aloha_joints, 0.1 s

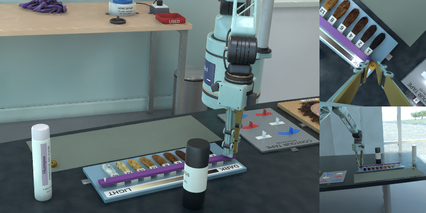R joints -65 55 80 0 45 114, 422 834 58, 0 0 -100, -75 -66 0, 26. Torso joints 161. Camera 1170 2195 839, -31 -87 -39, -95 32 5
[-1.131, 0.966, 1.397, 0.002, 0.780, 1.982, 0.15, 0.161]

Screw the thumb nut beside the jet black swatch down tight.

[-1.131, 0.966, 1.397, 0.003, 0.779, 2.337, 0.10, 0.161]
